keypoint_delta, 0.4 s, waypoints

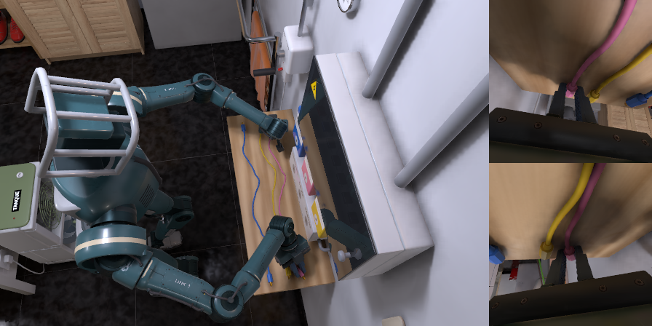R 195 1273 240, 34 79 -51, 82 1 57, 17. L 114 1271 828, -5 79 60, -100 0 -7, 16. Base. Camera 1289, 1 89 45, 100 -1 0

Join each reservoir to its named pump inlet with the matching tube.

R466463507528501520498500504 L460473478545501501512501491 B499500500
